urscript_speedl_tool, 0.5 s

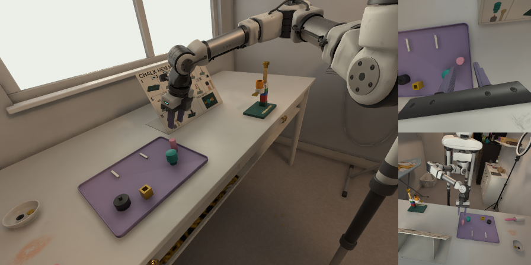R -120 302 587, -27 94 19, 56 0 83, 41. Base. Camera 436, -6 52 85, 99 11 0

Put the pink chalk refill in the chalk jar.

speedl(in_tool([-0.002, -0.028, 0.051, 0.03, 0.01, -0.06]), a=5)
rq_move(160)
set_base([0.000, 0.000, 0.000])
